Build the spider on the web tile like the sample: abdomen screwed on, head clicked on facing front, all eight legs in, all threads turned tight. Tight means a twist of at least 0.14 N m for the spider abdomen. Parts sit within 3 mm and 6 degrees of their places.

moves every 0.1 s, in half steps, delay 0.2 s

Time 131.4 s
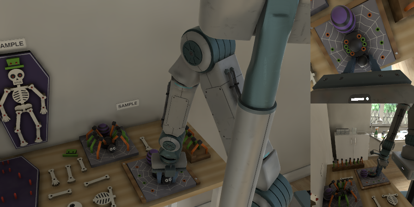C532 R515710458498598521600500510040e531570419

R502402501
R505394508500490496500
R518408526499466487500
R532434546498442476500
R543468563496424471500
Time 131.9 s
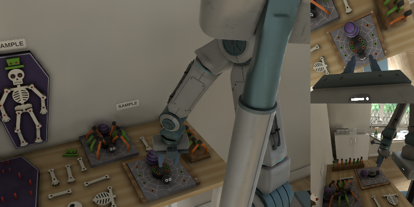C532 R518686462500598520597495525040e553560408

R546492571493414467500
R550502572489410466500
R550500572487408465500
R548500571485408467500
R547500573482410468500
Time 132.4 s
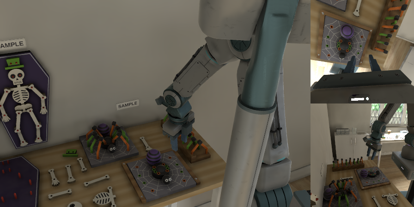C532 R529683478513598517554479581040e555562417

R549500574480410469500
R549502569479412471500
R546508566478416473500
R537518554481432478500
R520534531488462487500
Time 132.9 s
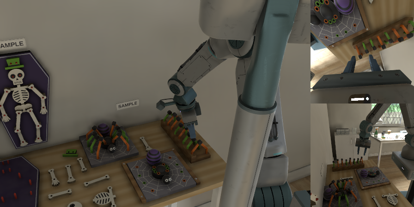C532 R542684496527595514475493596040e559568431

R505538508
R500528500
R500514500
R500506500500500500500
hold
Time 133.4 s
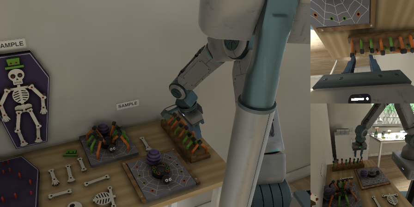C532 R545691500530594514459500591040e558573438

hold
hold
R500504500500500500479
R500508500
R500512500
R500514500
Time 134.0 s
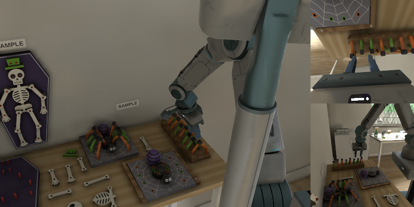C532 R544692500530594513459500591019e558573439

R500516500
R500518500
R500516500
R500514500
R500512500
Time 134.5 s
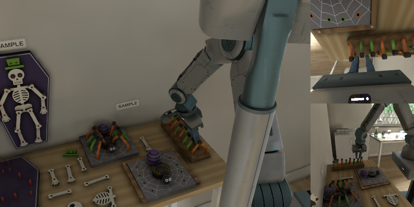C532 R544696500530594513459500591019e557575441

R500508500
R500506500
hold
hold
hold
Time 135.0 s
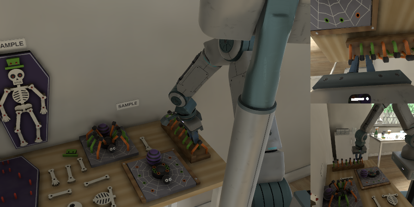C532 R544698500530594513459500591019e556576443

R500500500500500500481
hold
hold
hold
R501500498
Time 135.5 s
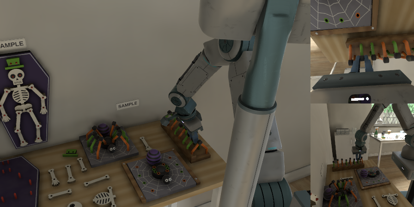C532 R544698500530594513459500591012e556576443

R502500494
R504500489
R508500484
R508500484
hold
R501500498
